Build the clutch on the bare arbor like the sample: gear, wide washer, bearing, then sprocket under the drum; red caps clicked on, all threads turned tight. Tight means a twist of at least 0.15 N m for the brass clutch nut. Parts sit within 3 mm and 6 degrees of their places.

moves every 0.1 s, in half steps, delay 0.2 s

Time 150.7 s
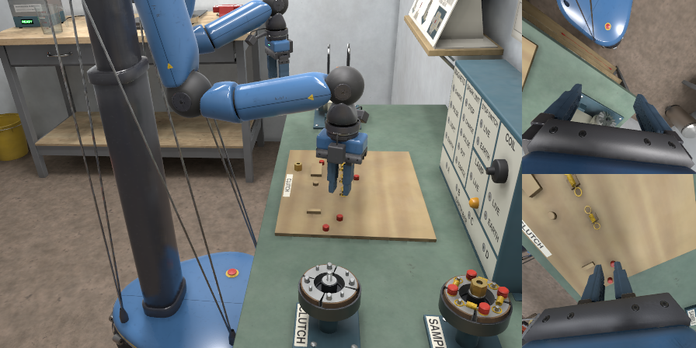C530 R538635464500600499592500461021e460582480 L509616600500600500469500595094e433578583

R517518556502478500500
R509520533502488500500
R504518513
R501510504
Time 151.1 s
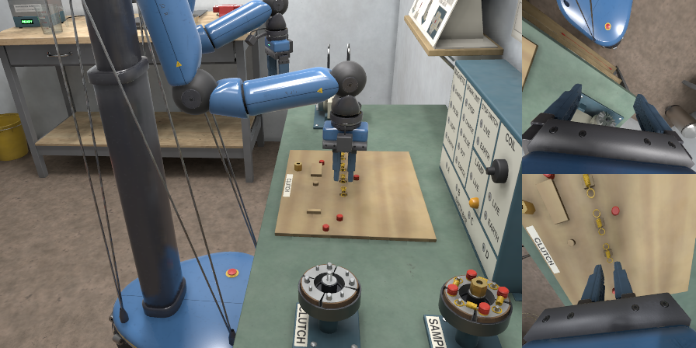C530 R543638480500600500598500481021e463582482 L509616600500600500469500595094e433578583

R500502500500500500500
hold
hold
hold
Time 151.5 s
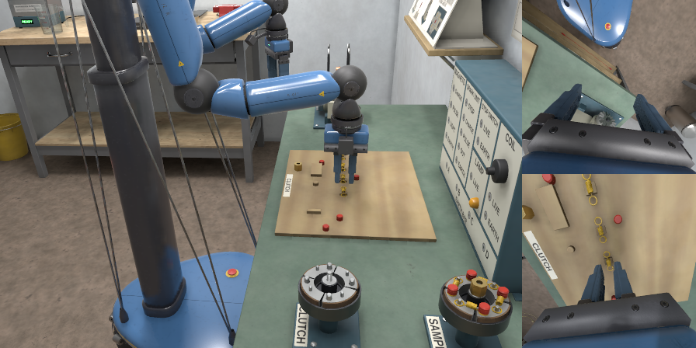C530 R543640482500600500599500483021e464582482 L509616600500600500469500595094e433578583

R500510500500496500500
R500520498500494500500
R498526498500496500500
R500528500500498500500
R498522500500498500500
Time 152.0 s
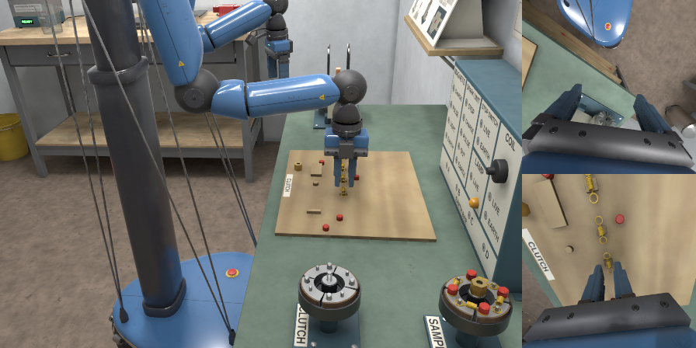C530 R543643482500600500599500486021e464582482 L509616600500600500469500595094e433578583

R500512500
R500506500
hold
hold
